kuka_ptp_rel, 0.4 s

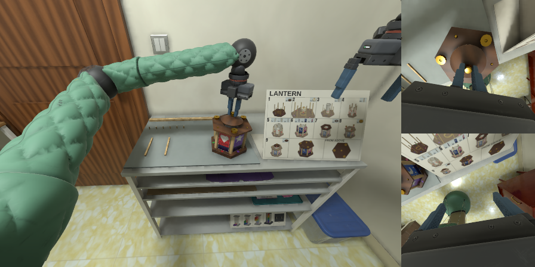R joints 129 67 -97 120 -62 107 -124, 561 -356 320, 0 0 -100, 0 -100 0, 110. L joints 100 26 -82 108 103 -99 -125, 664 -39 191, 0 0 -100, -47 -88 0, 17. Torso joints 452. Base. Camera 147 11 447, 80 13 -59, 16 -99 0

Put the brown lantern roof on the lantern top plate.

L: PTP_REL {A1 -0.31, A2 0.19, A3 -0.13, A4 0.42, A5 -0.29, A6 0.22, A7 0.16}
L: GRIP(12.1)
